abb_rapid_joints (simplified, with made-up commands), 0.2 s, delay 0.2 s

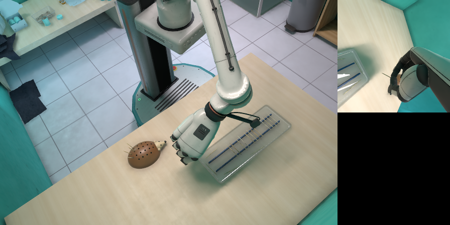R joints 31 40 85 -68 70 49, 519 -448 99, -43 0 -90, 15 -99 -7, 0, tips 25 58 155, 28 73 157, 9 63 96, -14 58 86, -30 57 78. Torso joints 520. Base. Camera 821 -728 954, -44 34 -83, 73 68 -11
MoveAbsJ [31.0,40.2,84.7,-67.5,69.9,49.3], v10, fine, tool0;
g_MoveTo 0.0;
Set_thumb [24.9,58.5,155.2];
Set_index [27.6,72.5,156.9];
Set_middle [9.4,62.6,96.0];
Set_ring [-14.1,58.3,85.7];
Set_little [-30.3,56.7,77.7];
Set_torso [520.5];
Set_base [0.0,0.0,0.0];

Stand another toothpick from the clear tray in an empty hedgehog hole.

MoveAbsJ [33.3,43.3,81.4,-78.0,76.6,34.3], v300, fine, tool0;
g_MoveTo 0.6;
Set_thumb [25.2,65.7,151.4];
Set_index [27.7,67.7,154.0];
Set_middle [9.3,62.7,96.8];
Set_ring [-14.8,58.9,86.0];
Set_little [-29.7,57.5,78.0];
Set_base [0.1,0.2,0.0];
